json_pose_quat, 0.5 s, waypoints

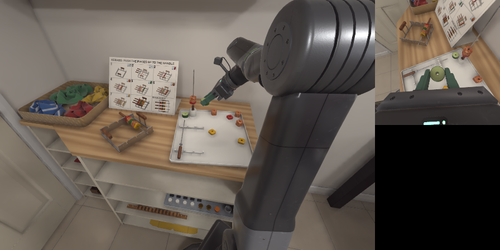R 409 379 322, -20 64 -74, 96 29 -1, 37. Base. Head 40 39. Camera -103 56 673, 60 49 -63, 64 -77 0
{"arm": {"position": [0.409, 0.379, 0.322], "rotation": [0.288, -0.559, -0.748, -0.211], "gripper": 0.037}, "base": [0.000, 0.000, 0.000], "head": [0.691, 0.681]}

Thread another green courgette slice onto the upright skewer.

{"arm": {"position": [0.457, 0.449, 0.404], "rotation": [0.278, -0.594, -0.719, -0.229], "gripper": 0.027}, "head": [0.689, 0.681]}
